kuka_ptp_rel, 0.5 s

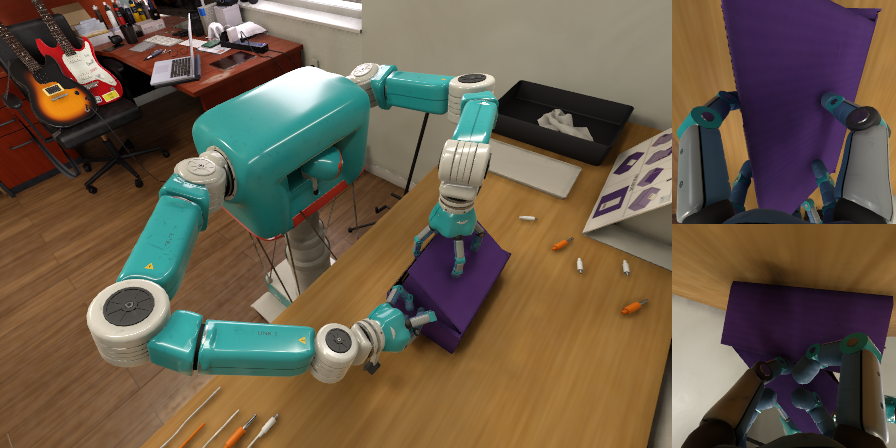R joints 82 69 -89 100 -7 26 32, 533 -135 81, 25 89 -38, -75 42 51, 0, tips 0 5 120, 19 0 91, 0 19 91, -19 0 91. L joints 104 24 -71 73 -84 94 119, 501 -8 129, 7 -1 -100, 67 74 4, 101, tips 0 57 123, 58 0 122, 0 -58 123, -56 0 123. Torso joints 312. Base. Camera 642 -446 672, -50 47 -73, 73 68 -6

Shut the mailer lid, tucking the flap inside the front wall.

R: PTP_REL {A1 0.02, A2 -0.03, A3 -0.01, A4 -0.06, A5 0.00, A6 0.04, A7 0.02}
R: GRIP(10.0)
R: SET_thumb({thumb_x 0.0, thumb_y -3.5, thumb_z 2.0})
L: PTP_REL {A1 -1.05, A2 2.18, A3 -2.74, A4 10.24, A5 -7.06, A6 -5.00, A7 7.37}
L: GRIP(98.7)
L: SET_index({index_x -1.3, index_y 0.0, index_z 1.0})
L: SET_middle({middle_x 0.0, middle_y 1.5, middle_z -0.5})
